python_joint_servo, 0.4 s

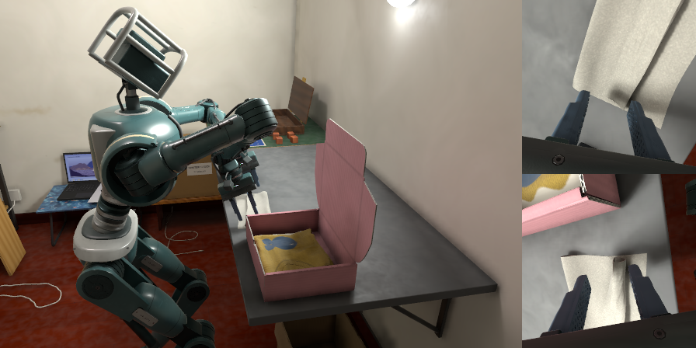R joints 116 8 -121 125 -97 71 27, 343 -55 44, 31 -19 -93, -95 1 -32, 43. L joints 82 49 -92 131 63 -85 -7, 391 153 42, 32 -1 -95, -95 0 -32, 43. Torso joints 311. Base. Camera 160 -1149 666, 19 90 -40, 98 -20 0
right.servo_j([2.019, 0.144, -2.110, 2.188, -1.689, 1.243, 0.463])
right.gripper.move(0.043)
left.servo_j([1.431, 0.854, -1.600, 2.289, 1.092, -1.483, -0.113])
left.gripper.move(0.043)
torso.move(0.311)
base.move(0.000, 0.000, 0.000)

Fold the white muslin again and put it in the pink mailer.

right.servo_j([1.985, 0.281, -2.070, 2.130, -1.551, 1.178, 0.218])
right.gripper.move(0.066)
left.servo_j([1.454, 0.820, -1.559, 2.162, 1.313, -1.516, -0.226])
left.gripper.move(0.066)
